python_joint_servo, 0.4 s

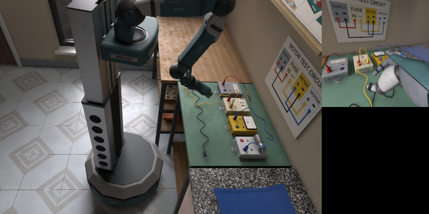R joints -9 73 133 -76 50, 435 94 914, 29 51 -81, 87 -49 0, 15, tips 15 26 124, 15 68 125, 6 43 74. Torso joints 860. Base. Camera 303 -863 1762, -7 68 -73, 98 19 8
arm.servo_j([-0.153, 1.270, 2.327, -1.329, 0.878])
arm.gripper.move(0.015)
arm.move_thumb(0.015, 0.026, 0.124)
arm.move_index(0.015, 0.068, 0.125)
arm.move_middle(0.006, 0.043, 0.074)
torso.move(0.860)
base.move(0.000, 0.000, 0.000)

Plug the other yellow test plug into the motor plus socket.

arm.servo_j([-0.414, 1.301, 2.351, -1.276, 0.656])
